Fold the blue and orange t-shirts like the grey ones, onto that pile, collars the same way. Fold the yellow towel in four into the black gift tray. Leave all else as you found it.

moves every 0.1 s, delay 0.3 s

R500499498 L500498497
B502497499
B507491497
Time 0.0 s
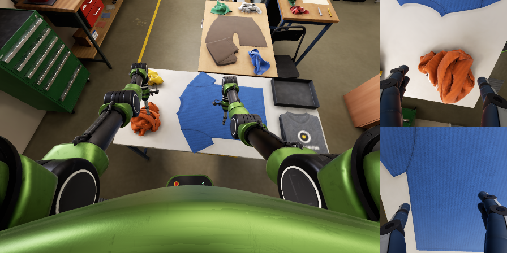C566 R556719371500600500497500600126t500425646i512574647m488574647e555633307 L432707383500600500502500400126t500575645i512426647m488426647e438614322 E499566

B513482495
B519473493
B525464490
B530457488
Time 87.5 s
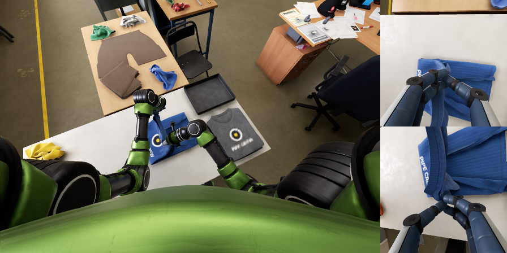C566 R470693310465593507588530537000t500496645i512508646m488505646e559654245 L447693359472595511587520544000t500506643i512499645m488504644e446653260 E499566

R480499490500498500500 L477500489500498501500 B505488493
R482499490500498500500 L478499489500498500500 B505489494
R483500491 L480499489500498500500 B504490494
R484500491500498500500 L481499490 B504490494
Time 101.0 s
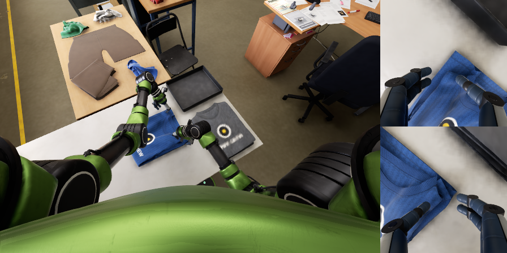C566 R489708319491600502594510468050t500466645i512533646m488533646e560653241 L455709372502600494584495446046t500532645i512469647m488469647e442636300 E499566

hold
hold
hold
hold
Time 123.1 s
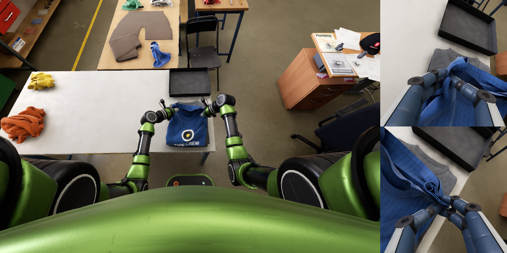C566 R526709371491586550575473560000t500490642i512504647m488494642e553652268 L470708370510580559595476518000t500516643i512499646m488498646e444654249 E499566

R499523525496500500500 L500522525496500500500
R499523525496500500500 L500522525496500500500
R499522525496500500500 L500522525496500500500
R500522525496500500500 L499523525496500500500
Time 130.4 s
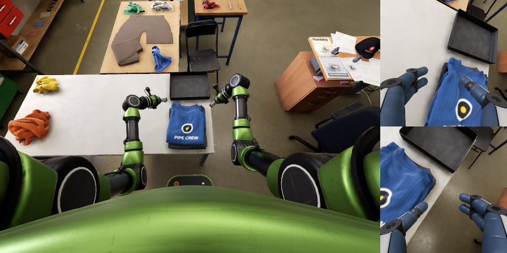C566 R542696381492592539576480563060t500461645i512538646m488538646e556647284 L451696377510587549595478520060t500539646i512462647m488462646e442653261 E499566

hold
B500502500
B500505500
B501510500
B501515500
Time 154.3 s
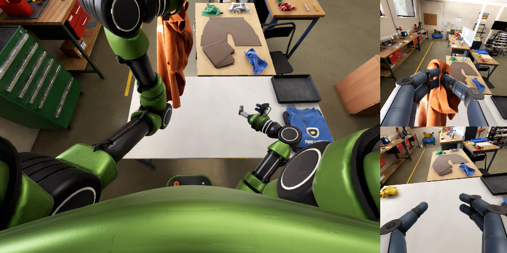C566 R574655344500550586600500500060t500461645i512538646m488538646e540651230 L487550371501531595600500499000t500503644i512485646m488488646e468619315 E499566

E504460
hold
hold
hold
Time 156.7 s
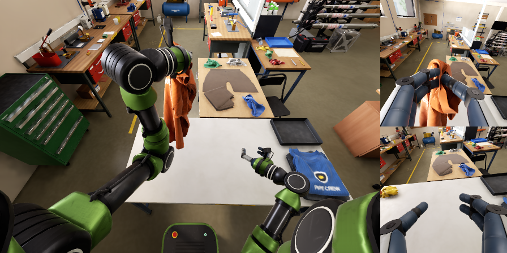C552 R577660338502550586600500498060t500461645i512538646m488538646e540655225 L490555367503531595600500497000t500503644i512485646m488488646e470623312 E500552

hold
B501497500
B504490500
B508480500
B511472499
B514464499
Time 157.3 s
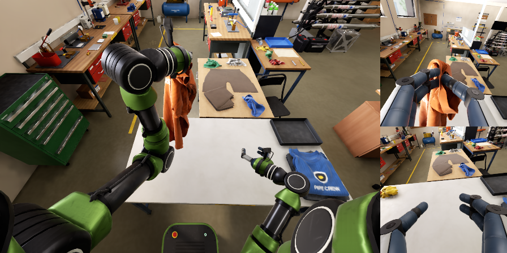C552 R577659338502550586600500498060t500461645i512538646m488538646e540655225 L490555367503531595600500497000t500503644i512485646m488488646e470623312 E500552

B516457499
B519451499
B521446498
B522443498
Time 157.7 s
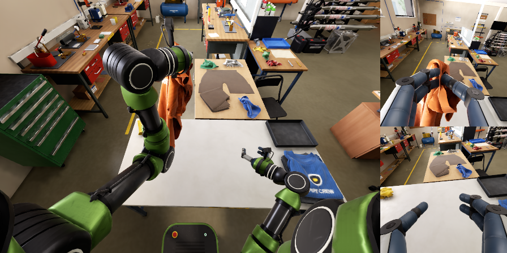C552 R577660338502550586600500498060t500461645i512538646m488538646e539655225 L491555368503531595600500497000t500503644i512485646m488488646e469623311 E500552

B522440499
B523439499
B524438498
B523440498
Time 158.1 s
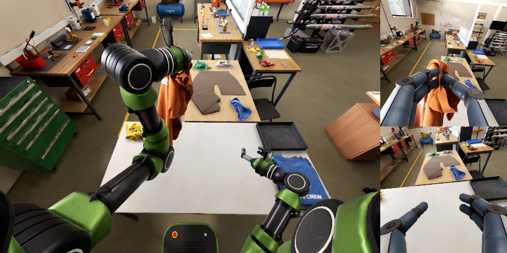C552 R577660338502550586600500498060t500461645i512538646m488538646e537655224 L490555368503531595600500497000t500503644i512485646m488488646e467623311 E500552

B522442499
B521446499
B519451499
B516457499
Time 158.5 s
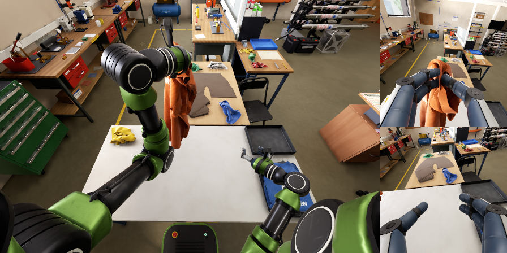C552 R576660338502550586600500498060t500461645i512538646m488538646e539655225 L490555367503531595600500497000t500503644i512485646m488488646e469623311 E500552

B514464499
B511471499
B508480499
B504489499
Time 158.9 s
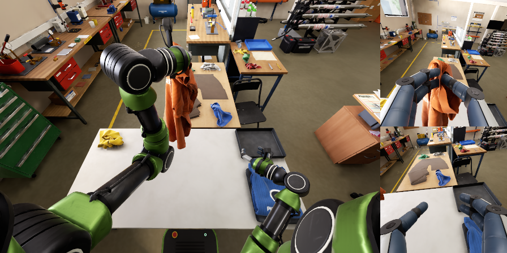C552 R576660337502550586600500498060t500461645i512538646m488538646e536655224 L489555367503531595600500497000t500503644i512486646m488488646e466623310 E500552

hold
hold
hold
hold
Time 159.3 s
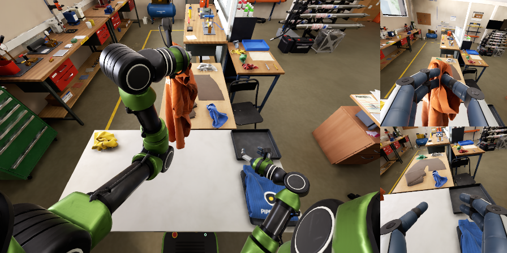C552 R575660337501550586600500498060t500461645i512538646m488538646e538655224 L489555367503531595600500497000t500503644i512486646m488488646e467623311 E500552

hold
hold
hold
hold
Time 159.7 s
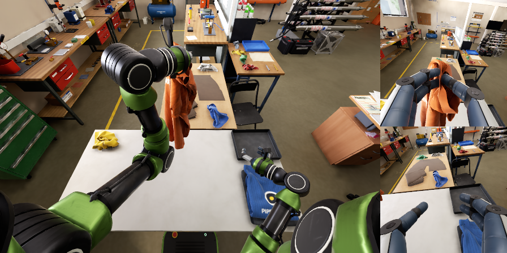C552 R577659338502550586600500498060t500461645i512538646m488538646e541655226 L490555368503531595600500497000t500503644i512486646m488488646e471623312 E500552

hold
hold
hold
hold
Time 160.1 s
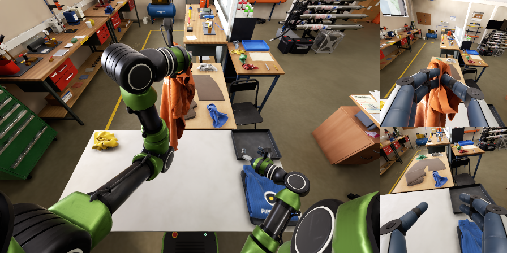C552 R576660338502550586600500498060t500461645i512538646m488538646e540655225 L490555367503531595600500497000t500503644i512486646m488488646e469623312 E500552

hold
hold
hold
hold
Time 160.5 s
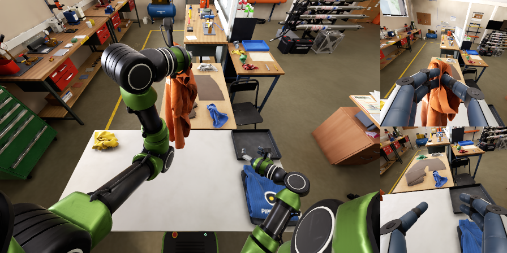C552 R577660338502550586600500498060t500461645i512538646m488538646e540655225 L490555367503531595600500497000t500503644i512486646m488488646e470623312 E500552

hold
hold
hold
hold
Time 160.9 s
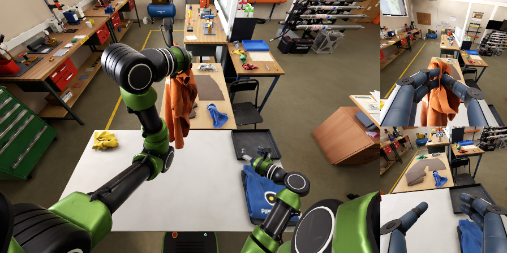C552 R577660338502550586600500498060t500461645i512538646m488538646e540655225 L490555367503531595600500497000t500503644i512486646m488488646e470623312 E500552

hold
hold
hold
hold
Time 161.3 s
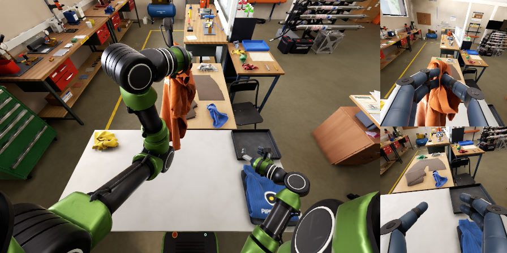C552 R577660338502550586600500498060t500461645i512538646m488538646e540655225 L490555367503531595600500497000t500503644i512486646m488488646e470623312 E500552

hold
hold
hold
hold
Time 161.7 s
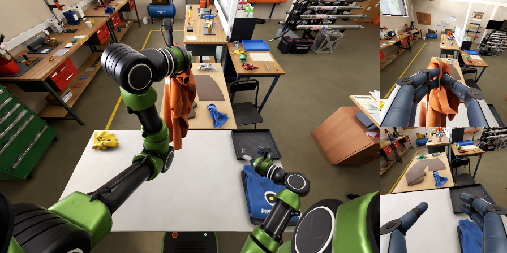C552 R577660338502550586600500498060t500461645i512538646m488538646e540655225 L490555367503531595600500497000t500503644i512486646m488488646e470623312 E500552

hold
hold
hold
hold
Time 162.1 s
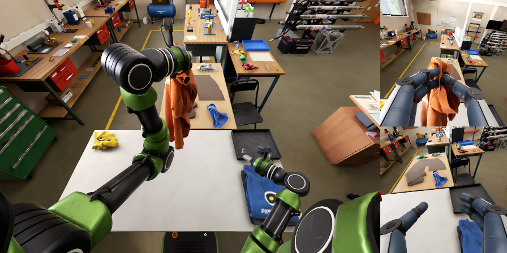C552 R577660338502550586600500498060t500461645i512538646m488538646e540655225 L490555367503531595600500497000t500503644i512486646m488488646e470623312 E500552

hold
hold
hold
hold
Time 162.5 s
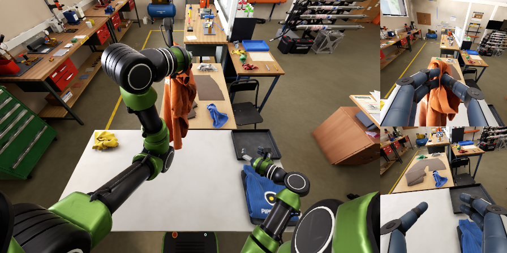C552 R577660338502550586600500498060t500461645i512538646m488538646e540655225 L490555367503531595600500497000t500503644i512486646m488488646e470623312 E500552

hold
hold
hold
hold
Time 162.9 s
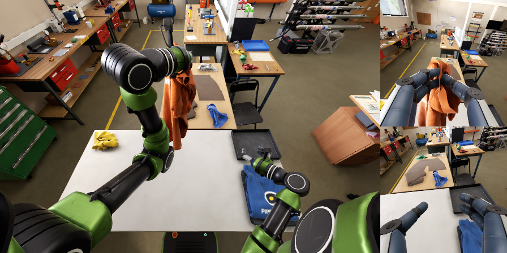C552 R577660338502550586600500498060t500461645i512538646m488538646e540655225 L490555367503531595600500497000t500503644i512486646m488488646e470623312 E500552

hold
hold
hold
hold
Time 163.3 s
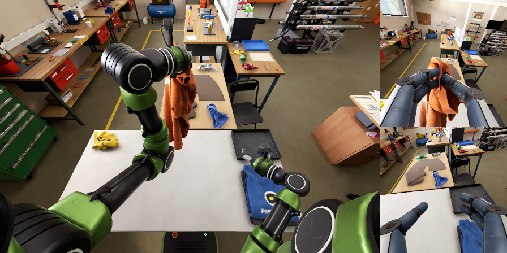C552 R577660338502550586600500498060t500461645i512538646m488538646e540655225 L490555367503531595600500497000t500503644i512486646m488488646e470623312 E500552

hold
hold
hold
hold
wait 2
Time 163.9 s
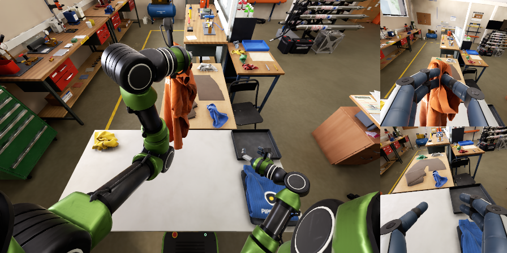C552 R577660338502550586600500498060t500461645i512538646m488538646e540655225 L490555367503531595600500497000t500503644i512486646m488488646e470623312 E500552

hold
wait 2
R508507492497503501500 L517502493499500500500
R516515486493507502500 L535505487
R523521480490509503500 L550508483498499500500
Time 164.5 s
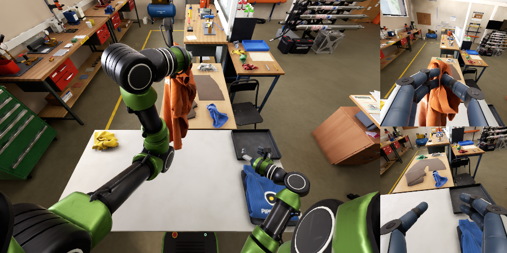C552 R577660338502550586600500498060t500461645i512538646m488538646e540655225 L490555367503531595600500497000t500503644i512486646m488488646e470623312 E500552

R526523477489510503500 L555510481497499500500
R527524474489511504500 L556512481497499501500
R525525472488512504500 L555514482497499501500
R523525471488512505500 L553516484497499500500
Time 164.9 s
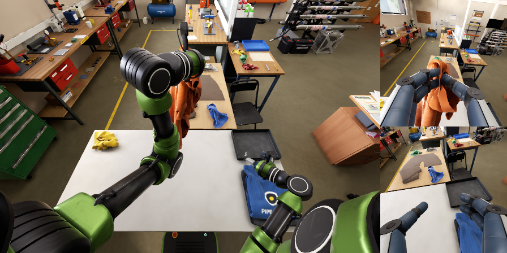C552 R583666333507558581599502490060t500461645i512538646m488538646e538655226 L503557363502534594600499498000t500503644i512486646m488488646e481624305 E500552

R521525469488512505500 L551518485497500500500
R519525467487512506500 L551520486497500500500
R519526465487513506500 L551522487497500500500
R517525463487514507500 L551524489497500500500
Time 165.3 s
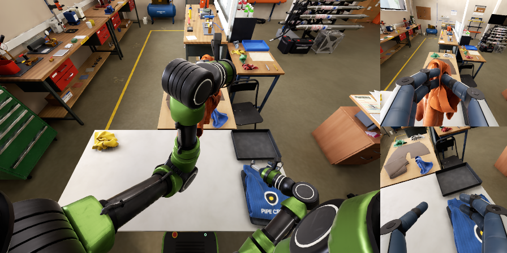C552 R591675323514569571597506476060t500461645i512538646m488538646e534654227 L521563359501537593600500499000t500503644i512486646m488488646e492626295 E500552

R516525462487514507500 L550527490497500500500
R513524462487513507500 L549529492497500500500
R510523462488513508500 L547530493496500500500
R508521462488513508500 L545533494496500500500
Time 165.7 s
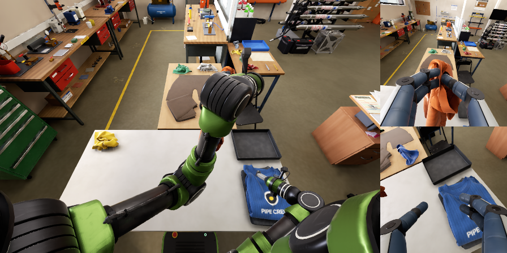C552 R597683313517578560592508463060t500461645i512538646m488538646e531654228 L537570356500541591600500500000t500503644i512486646m488488646e497628288 E500552

R505520463489513508500 L543536494496500500500
R503516470491510506500 L539540494496501500500
R501511477493507505500 L533544495496501500500
R500505487496504503500 L520548496495501500500
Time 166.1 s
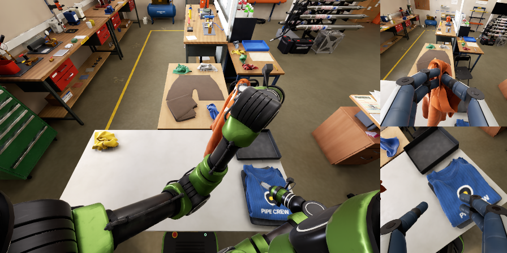C552 R601691300518587546585510448060t500461645i512538646m488538646e527653231 L553580354500545589600500500000t500503644i512486646m488488646e500630281 E500552

L506552498493500499500
R499500497 L489551498492500499500
L475549499491500500500
L465545499491501500500
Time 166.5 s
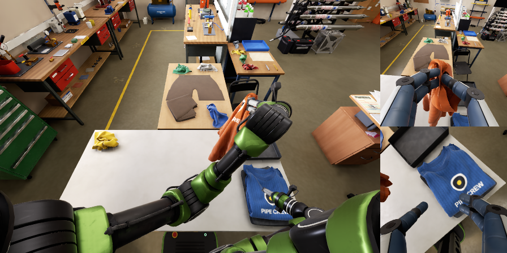C552 R602695293516591538580511441060t500461645i512538646m488538646e525653233 L563596353500550587600501500000t500503644i512486646m488488646e499633276 E500552

L461543499492500500500
L459541499492500500500
L458541499492500500500
L458541499492500500500
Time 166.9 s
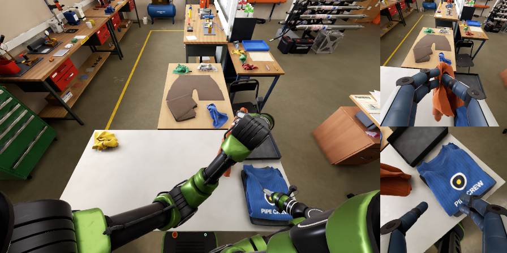C552 R602695293516591537580511440060t500461645i512538646m488538646e525653233 L556612353500558581600500499000t500503644i512486645m488488646e490640274 E500552

L459542499492500501500
L459541499492500501500
L459541499492499502500
L458541500492499502500
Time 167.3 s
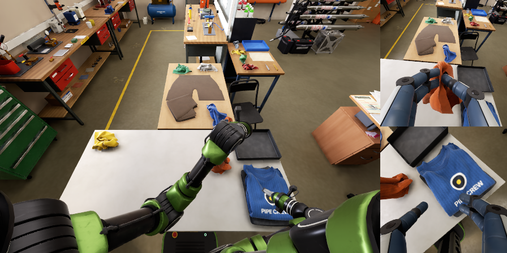C552 R602695293516591537580511440060t500461645i512538646m488538646e526653233 L543627353501566576600500499000t500503644i512486645m488488646e477648271 E500552

L460539499493499502500
L471527499495499501500
L484514498
hold
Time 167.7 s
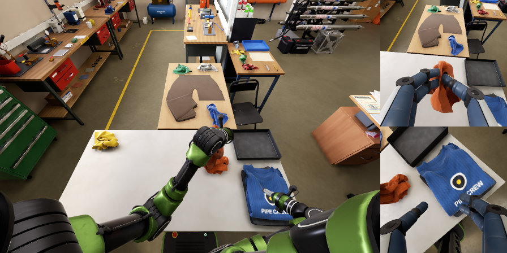C552 R602695293516591537580511440060t500461645i512538646m488538646e526653233 L529641353499572569600502500000t500503644i512486646m488488646e466653266 E500552

hold
hold
hold
L497501499499500500500
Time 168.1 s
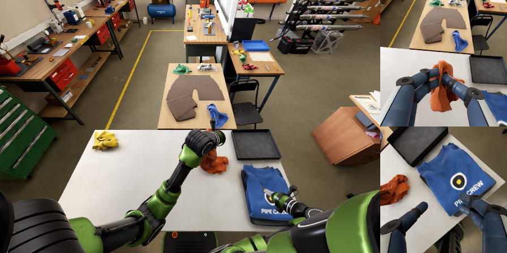C552 R602695293516591537580511440060t500461645i512538646m488538646e526653233 L524646353498575567600502500000t500503644i512486646m488488646e461654263 E500552

L485512499497500501500
L472525500495500501500
L462534500494500502500
L457538499493500501500
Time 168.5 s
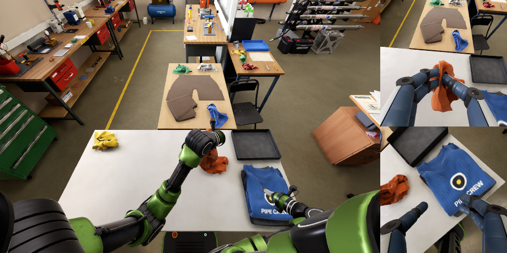C552 R602695293516591537580511440060t500461645i512538646m488538646e526653233 L524647353498575566600502500000t500503644i512486646m488488646e461654263 E500552

L456538499492500502500
L456539499492500502500
L456538499492500502500
L456539499492499502500
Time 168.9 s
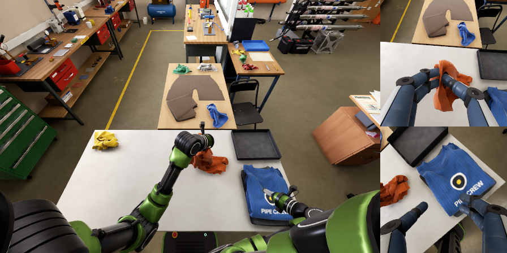C552 R602695293516591537580511440060t500461645i512538646m488538646e526653233 L512658353497579561600504500000t500503644i512486646m488488646e455656259 E500552

L456538499493499502500
L456538499493499502500
L456538499493500502500
L457538500492500502500
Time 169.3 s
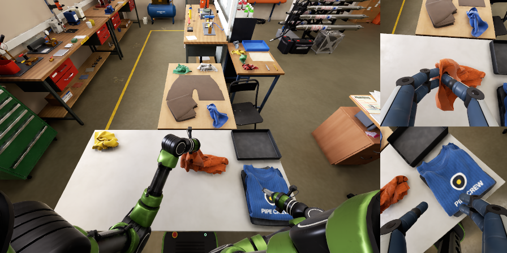C552 R602695293516591537580511440060t500461645i512538646m488538646e526653233 L497671353495585553600506500000t500503644i512486646m488488646e449657253 E500552

L457539499492499502500
L458540499493499503500
L459541499493499504500
L459541500494499504500
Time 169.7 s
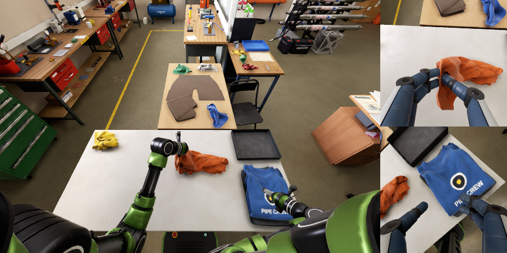C552 R602695293516591537580511440060t500461645i512538646m488538646e526653233 L481686354493589544600508500000t500503644i512486646m488488646e446658249 E500552

L460541500494499504500
L460542499494499505500
L461542499494499505500
L460542499494498505500
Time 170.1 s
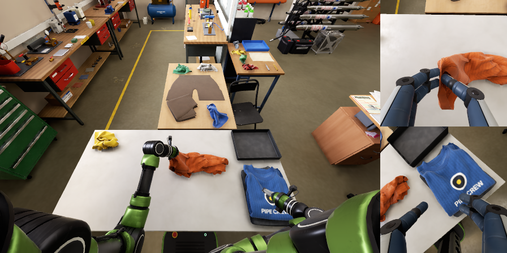C552 R602695293516591537580511440060t500461645i512538646m488538646e526653233 L469698354489592538599512500000t500503644i512486646m488488646e445658248 E500552

L460541500494498505500
L460541499493498505500
L459540499493499505500
L457539499493499505500
